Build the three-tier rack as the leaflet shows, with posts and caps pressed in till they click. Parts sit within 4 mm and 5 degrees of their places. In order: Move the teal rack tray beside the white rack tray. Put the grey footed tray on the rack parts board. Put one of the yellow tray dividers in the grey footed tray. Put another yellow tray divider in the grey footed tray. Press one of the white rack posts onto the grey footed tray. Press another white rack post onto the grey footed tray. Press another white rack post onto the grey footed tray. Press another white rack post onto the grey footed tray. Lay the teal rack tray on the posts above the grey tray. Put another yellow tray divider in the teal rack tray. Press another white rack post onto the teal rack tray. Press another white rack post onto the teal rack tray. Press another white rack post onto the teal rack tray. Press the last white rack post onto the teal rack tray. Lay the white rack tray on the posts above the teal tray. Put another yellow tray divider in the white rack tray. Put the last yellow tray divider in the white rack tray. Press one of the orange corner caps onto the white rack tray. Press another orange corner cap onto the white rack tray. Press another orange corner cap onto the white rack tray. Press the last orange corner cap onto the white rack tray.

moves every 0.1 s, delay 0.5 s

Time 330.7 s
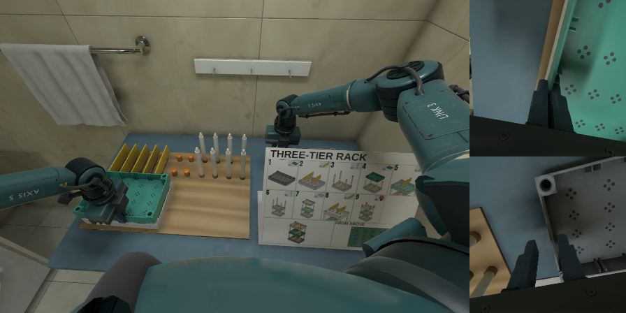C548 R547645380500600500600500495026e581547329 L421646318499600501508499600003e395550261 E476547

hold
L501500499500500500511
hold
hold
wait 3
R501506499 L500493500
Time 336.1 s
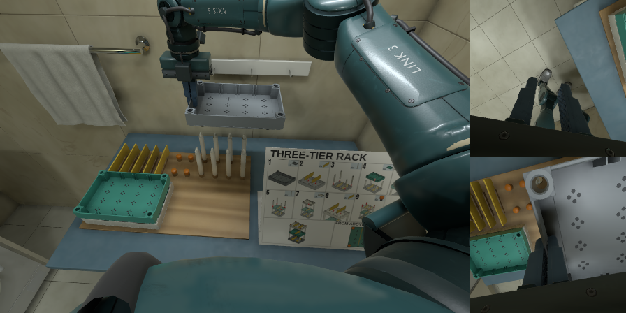C548 R472581366500600499600500494003e535519328 L383601276501600499570500571028e375532203 E476547

R494554474
R497556478
R500558481
R502557485500500500500
R502552489
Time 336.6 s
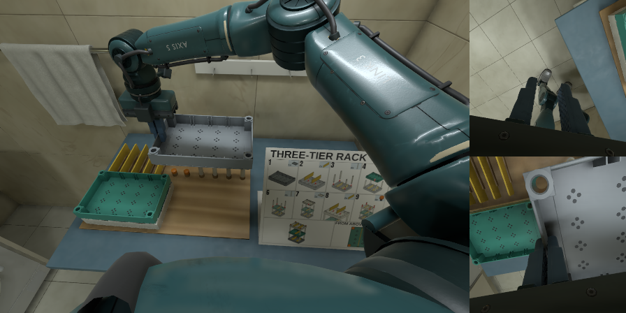C548 R457599345500600500600500495003e526526326 L383601276501600500570500571028e375532203 E476547

R502545493
R502538496e490521493
R501527498500501499500e493517494
R501519499e494514495
R501510499
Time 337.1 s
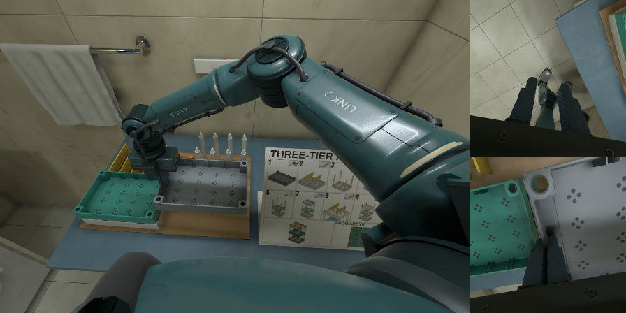C548 R456631334499600499600501495003e522543325 L383601276501600499570500571028e375532203 E476547

R501502500
hold
hold
R500500500
R500503500500500498500
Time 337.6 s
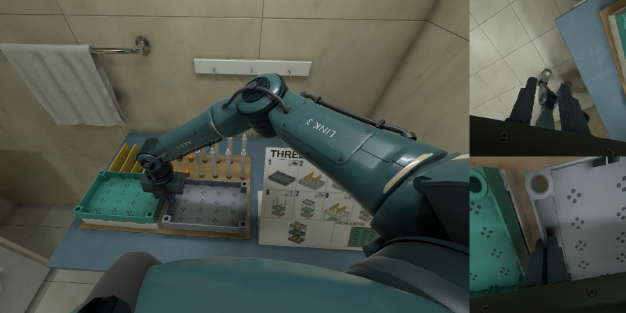C548 R457648332499600499600501494003e519552323 L383601276501600500570500571028e375532203 E476547

R500505500
R500505501
R501504502
R501504501
R501505501
R500505500500500498500
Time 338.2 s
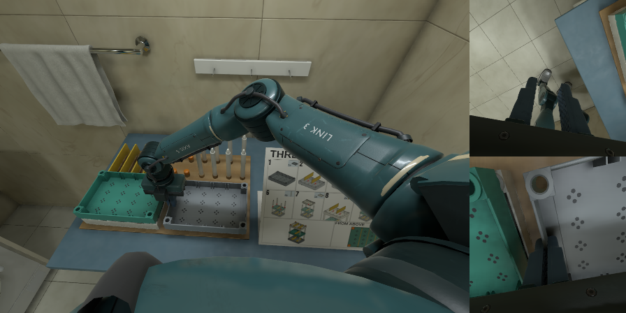C548 R457650333500600499600500494003e518553322 L383601276501600499570500571028e374532203 E476547

R500504500
R500504500
R500504500
R500504499
R500499500
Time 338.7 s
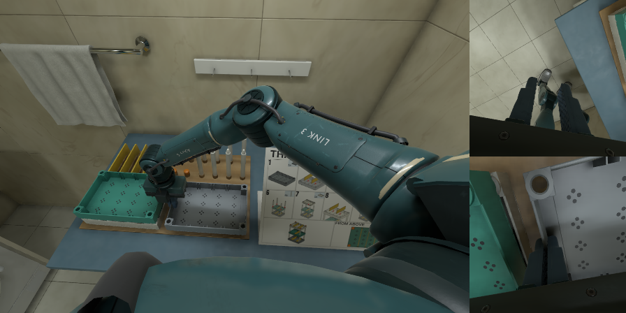C548 R457653333501600499600499494003e517556321 L383601276501600499570500571028e374532203 E476547

hold
hold
hold
hold
hold
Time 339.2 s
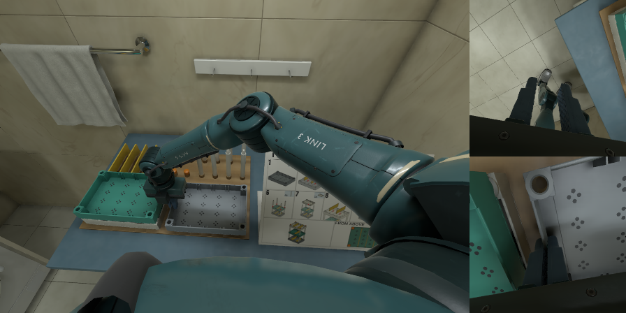C548 R457654333502600500600498494003e516557320 L383601276501600500570500571028e374532203 E476547

R501500499500500500511
hold
R500500500
hold
hold
hold
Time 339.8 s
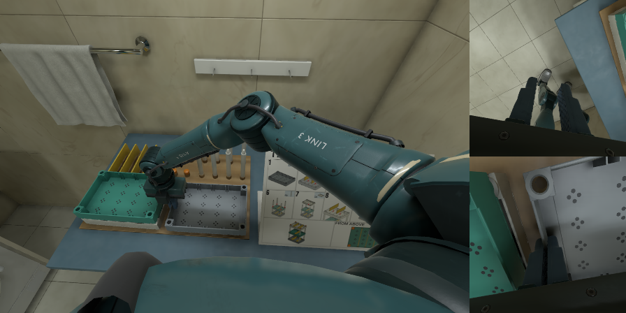C548 R457654333501600499600499494007e517557320 L383601276501600500570500571028e375532203 E476547

R500492500
R500483500
R501477500
R501475500
R500476500
R501478500
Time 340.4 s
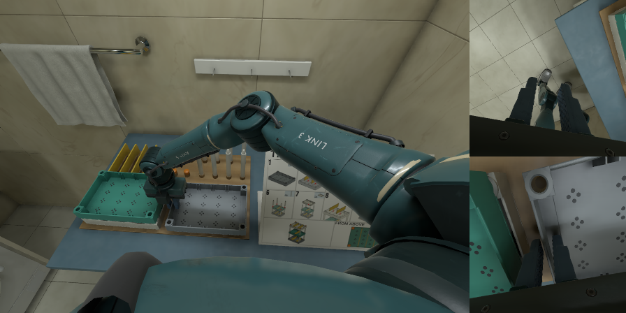C548 R457654333501600499600499494014e516557320 L383601276501600500570500571028e375532203 E476547

R509480499
R519480498
R532474497
R543468496500500500500
R548465495500499500500e546461510
